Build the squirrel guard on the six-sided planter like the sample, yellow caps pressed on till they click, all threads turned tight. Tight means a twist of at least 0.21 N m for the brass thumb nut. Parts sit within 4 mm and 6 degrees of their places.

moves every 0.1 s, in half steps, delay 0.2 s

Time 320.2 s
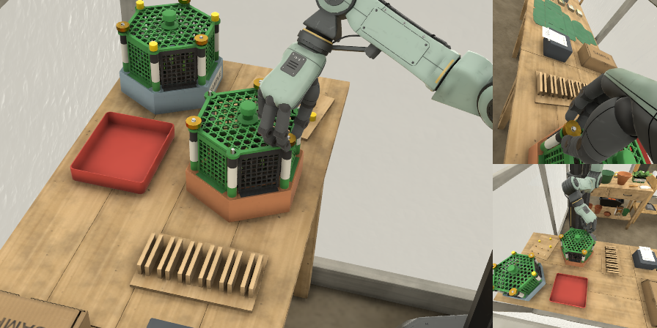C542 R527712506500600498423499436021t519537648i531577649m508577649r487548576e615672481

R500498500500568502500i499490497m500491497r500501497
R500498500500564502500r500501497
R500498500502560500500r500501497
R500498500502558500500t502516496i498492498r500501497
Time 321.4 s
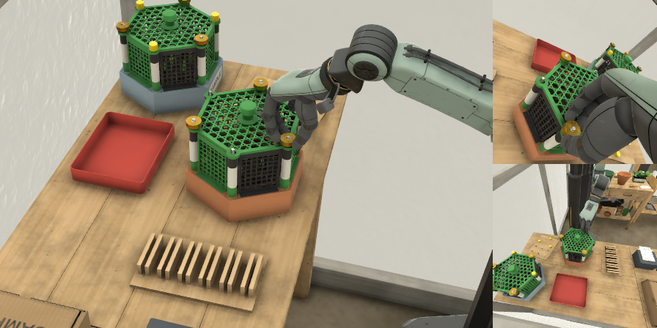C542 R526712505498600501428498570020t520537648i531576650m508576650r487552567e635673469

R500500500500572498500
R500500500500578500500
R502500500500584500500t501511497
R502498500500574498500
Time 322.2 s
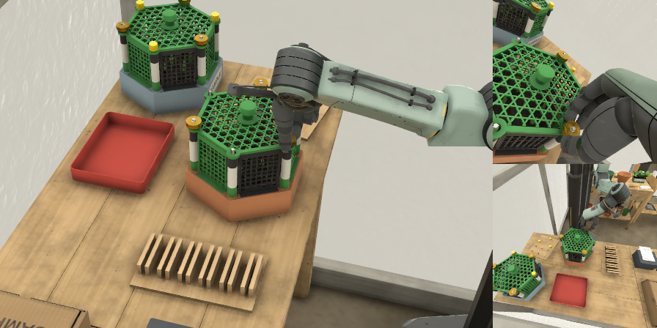C542 R526712505500600502527498596020t520536648i531576649m508575649r487552567e607671470

hold
R502500500500500500500
hold
hold
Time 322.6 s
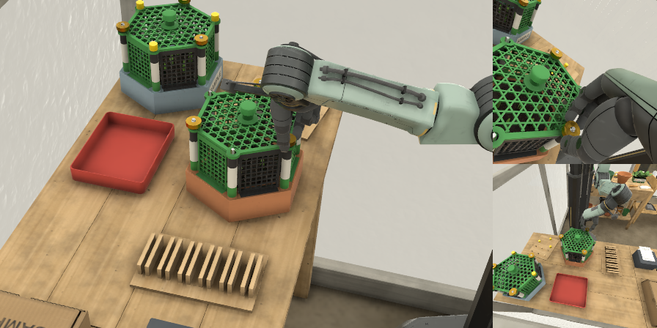C542 R526712505501600502533498594020t520536648i531576649m508575649r487552567e605670470

hold
Rt500510498i499495499m500496499
R502498500498496500500t500504499i500498499m500499499
R502498500498488500500t500499500i500501500m500501500
R502498500500474500500
R502498500500446500500t500499500m500501500
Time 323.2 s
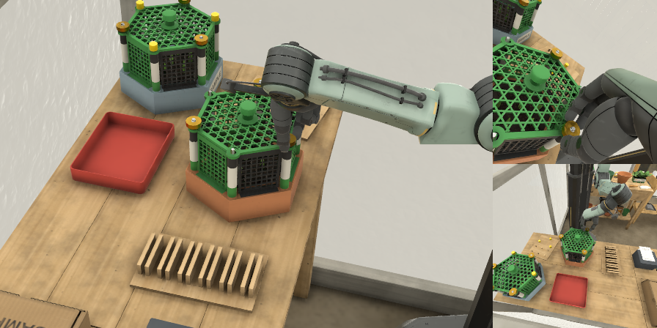C542 R526712505500600502531498595022t520536649i531577650m508576649r487552567e605670470

R502498500500420500500t500499500i500501500m500501500
R502498500500414502500t500497500i500503500m500503500
R502498500500418502500t499495500i500505500m500506500r500499503
R500500500500424502500r500497507
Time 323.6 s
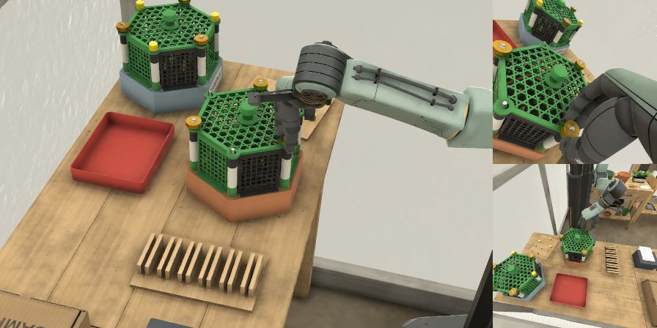C542 R527712505501600501486499599025t521534649i531578650m508578650r487552567e616672470

R500500500500430502500m500503500r500497508
R500500500500436502500r500498508
R500500500500440502500
R500498502500442502500r500500504
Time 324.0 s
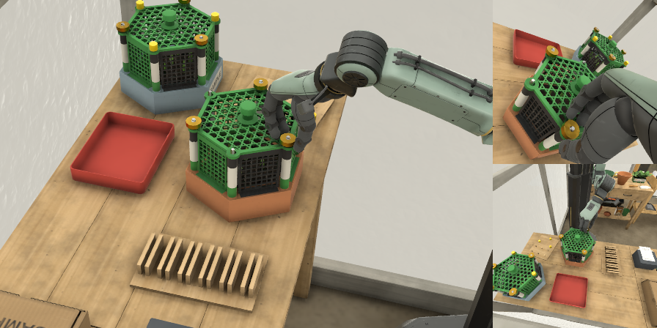C542 R527712505500600501435499576035t520529649i531583650m508583650r487548575e631674469

R502500502498444502500
R500500500498446502500
R500500500500446502500
R500498502500444500500
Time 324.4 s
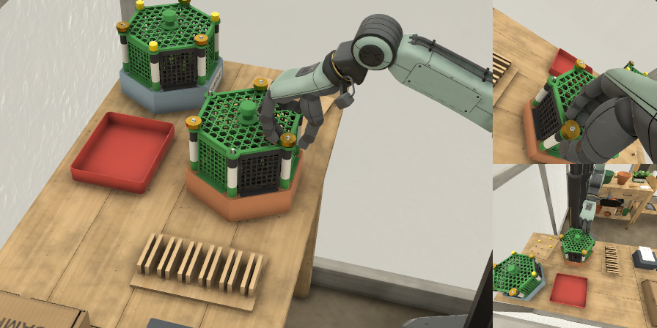C542 R527712505499600501408499540035t520529649i531583650m508583650r487548580e636673468

R500500502500442500500
R498500502500440500500
R498500502500436500500
R500500502500430498500
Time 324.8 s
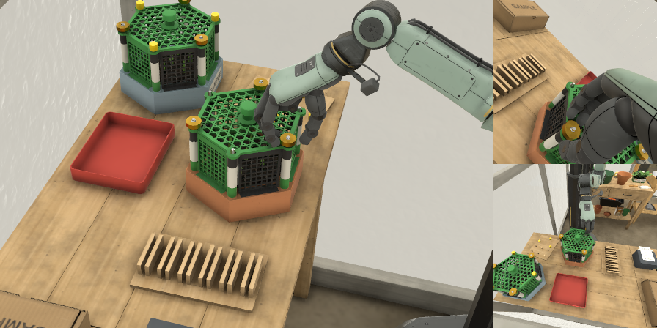C542 R527712505498600500400498497035t520529649i531583650m508583650r487548580e632673469

R500500500500424498500
R500500500500416498500
R500502502500410498500
R498500502500414498500
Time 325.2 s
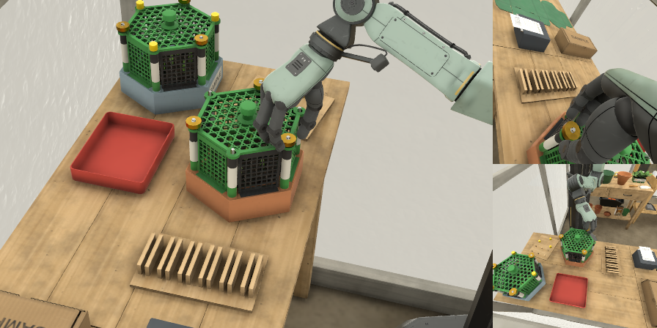C542 R527712506498600500417498444035t520529649i531583650m508583650r487548580e621673477

R498500500500426498500
R500500498500448498500
R500498498500476498500
R500498500500494498500
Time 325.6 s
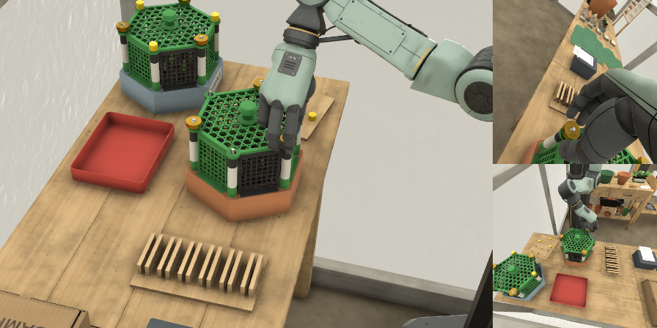C542 R526712506498600499463498407035t520529649i531583650m508583650r487548580e605668488

R502500500
hold
Rt500503500i500498500m500497500
R500502500t500505500i500496500m500496500
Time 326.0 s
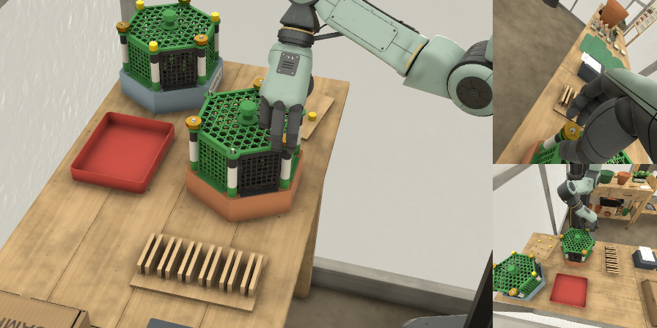C542 R527712506499600498469498405035t520529649i531583650m508583650r487548580e602667489

R500502500m500496500
Rt500504500i500496500m500496500
R500500500500504500500t500504500i500496500m500496500
R500500500500508500500i500496500m500496500
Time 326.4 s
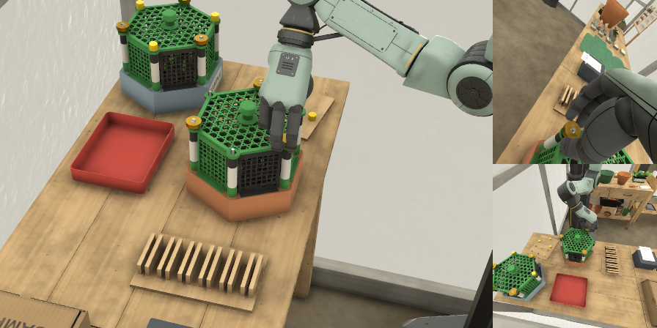C542 R527712506499600498469498405026t520534649i531579650m508579650r487548580e602667489

R500500500500518500500t500506498i499498499m500498499r500500499
R502500500500538500500t501513496i499496498m500495497r500500496
R502500500500560500500t501514496i499495498m500495497
R502500498500578500500m500494498r500500496
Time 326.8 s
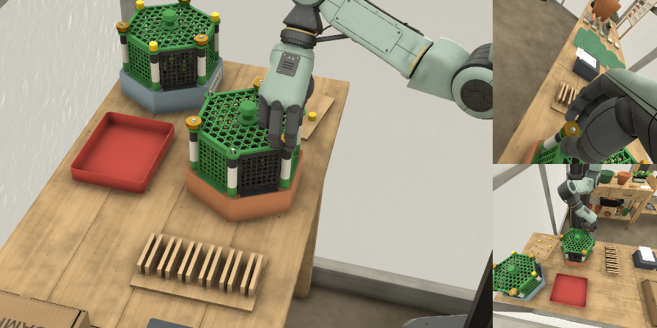C542 R526712506499600498458498409022t519535648i531577650m508577650r487548579e603668489

R502498498500586502500t502515496i499493499m500493498r500500497
R500498498500586502500t502517495i499492498m499492497r500500497
R500498498500580502500r500501497
R500498500502572502500t503518495i498491498m500491497r500501497
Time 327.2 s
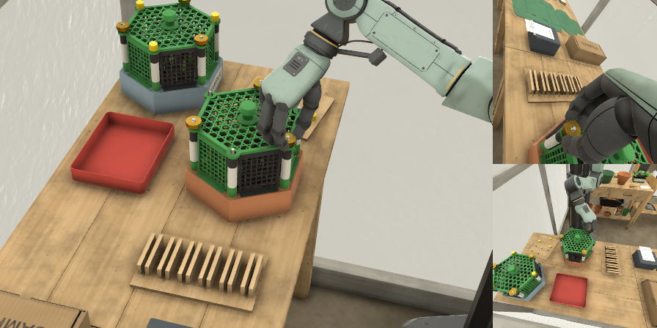C542 R527712506499600499414498449020t519537648i531577650m508577649r487548574e617672479

R500498500502566500500t502516495i498492498r500501497
R500498500500562500500t502515496r500501497
R500498500500560502500t501514496m499492497
R500498500502556502500t501513497i499493498m499493498r500501498
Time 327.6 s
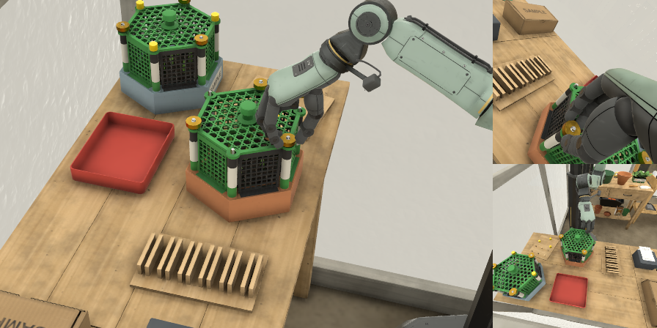C542 R527712506499600499400499501020t520537648i531577650m508576649r487550570e630673470

R500498500502554500500t501512497m500494498r500502498
R500498500500554500500t501511497
R500500500500554500500t500510497i499494498m500495498
R500500500500556500500
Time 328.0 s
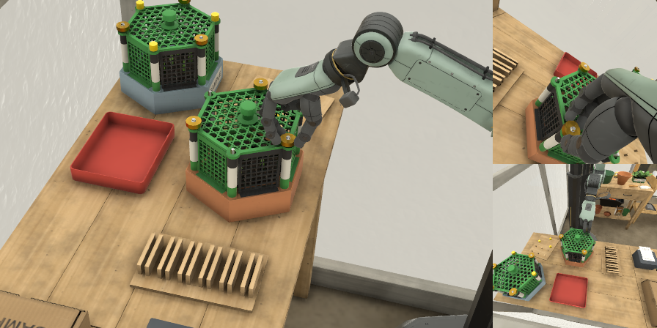C542 R527712505499600501410499543020t520537648i531577650m508576650r487551567e636673468

R500500500500558500500t500509497
R500500500500560500500i499495499
R502498500500564500500t501511497
R500498502500570498500t501513497i499494499m500494498
